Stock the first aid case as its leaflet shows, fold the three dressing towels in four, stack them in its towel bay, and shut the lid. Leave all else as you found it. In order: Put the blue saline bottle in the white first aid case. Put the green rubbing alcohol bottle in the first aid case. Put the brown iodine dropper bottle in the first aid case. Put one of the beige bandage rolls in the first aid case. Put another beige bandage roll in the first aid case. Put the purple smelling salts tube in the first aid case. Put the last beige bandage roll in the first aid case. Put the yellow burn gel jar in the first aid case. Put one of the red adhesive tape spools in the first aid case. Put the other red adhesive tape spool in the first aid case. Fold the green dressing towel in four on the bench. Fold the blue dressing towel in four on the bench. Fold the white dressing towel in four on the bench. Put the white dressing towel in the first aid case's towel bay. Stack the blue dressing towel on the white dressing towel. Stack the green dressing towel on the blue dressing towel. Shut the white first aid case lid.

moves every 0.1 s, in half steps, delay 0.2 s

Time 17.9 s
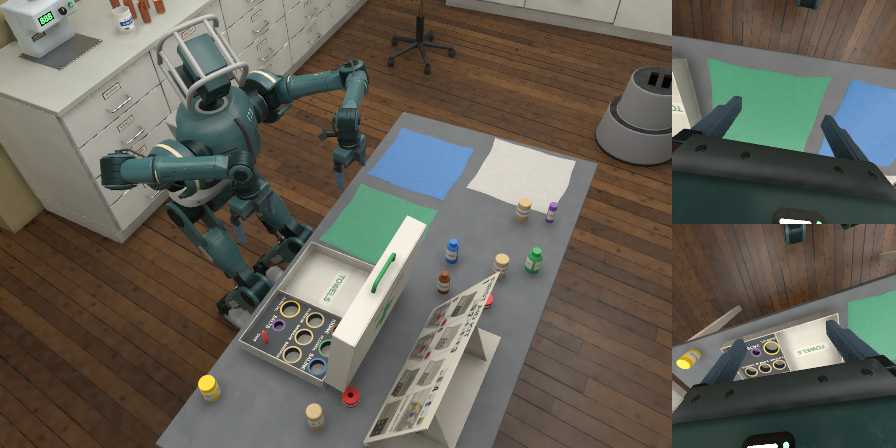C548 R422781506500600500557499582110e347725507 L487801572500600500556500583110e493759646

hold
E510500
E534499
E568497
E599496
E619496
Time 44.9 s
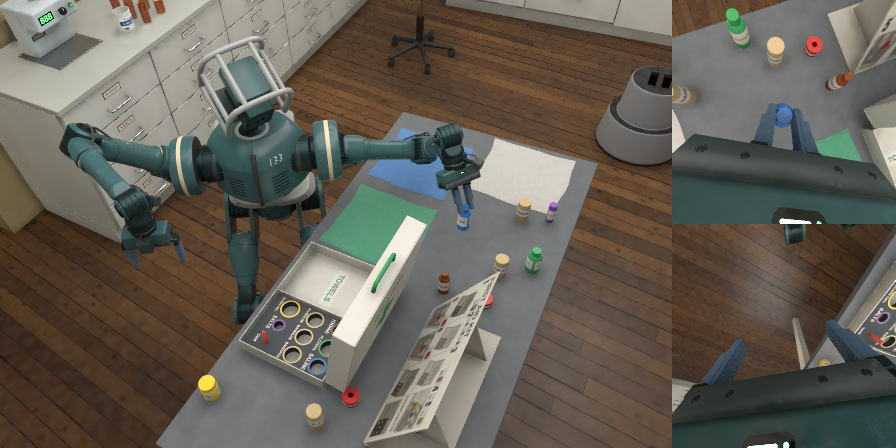C548 R360781480501600500600499508110e313724538 L564795524521587455410500457021e545800601

L414492483500514500500
L409492482500514500500
L409492482500514500500
L408492481499514502500
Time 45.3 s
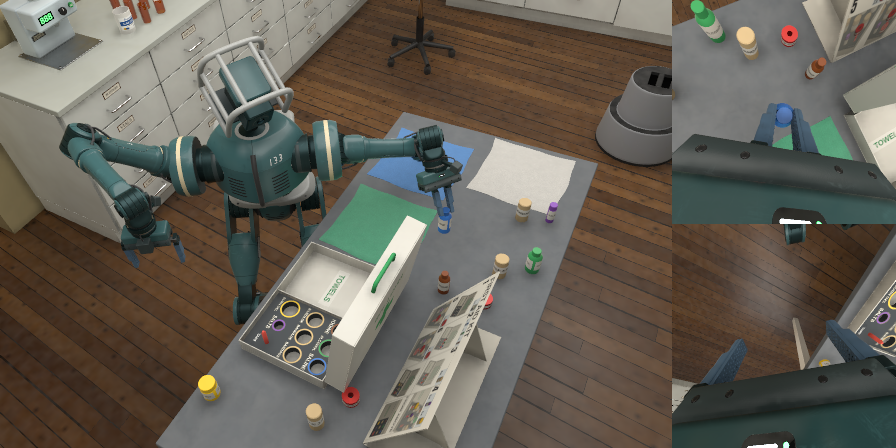C548 R360781480501600500600499508110e313725538 L550794521518587454407500464021e546799600

L408492481499514502500
L409492482500514500500
L414492483500514500500
L418492483500512500500
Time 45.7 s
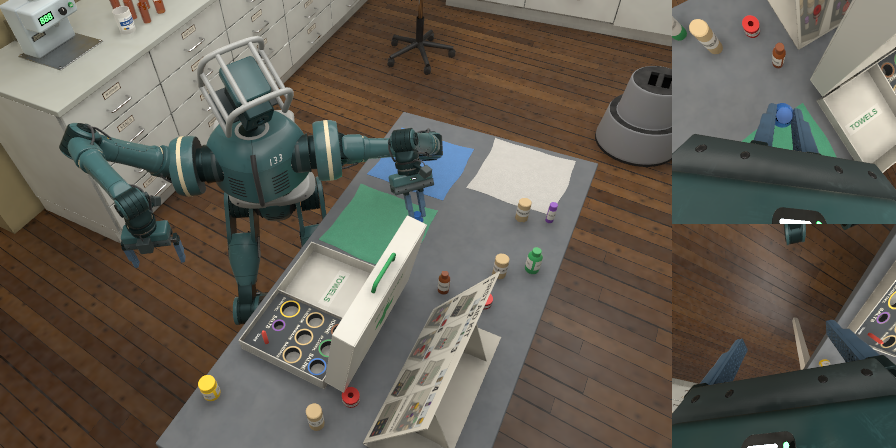C548 R360781480501600500600499508110e313725538 L527792516513587452403500475021e549791592

L433494486501510503500
L453496491501508503500
L477498495
L492498497
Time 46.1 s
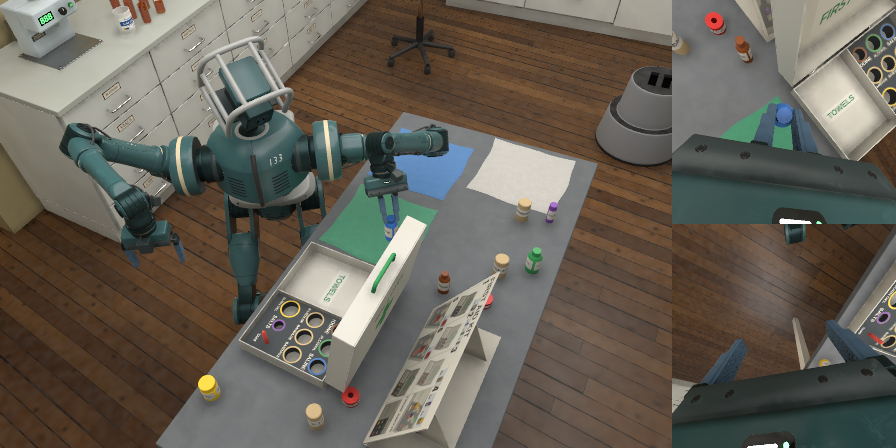C548 R360781480501600500600499508110e313725538 L512791513509587451402500482021e551783587

hold
hold
hold
hold
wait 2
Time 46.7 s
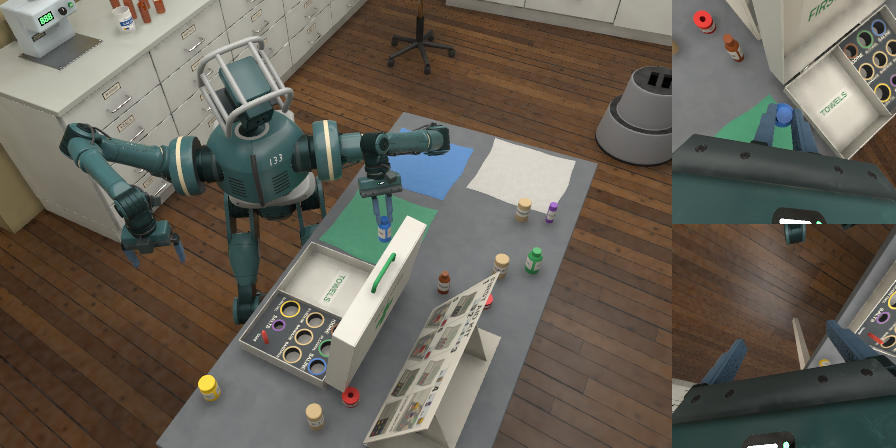C548 R360781480501600500600499508110e313725538 L509790513508587451401500484021e551780585

Re500500500 Le500510493
hold
Le500508493
hold
Re500498500 Le499512490
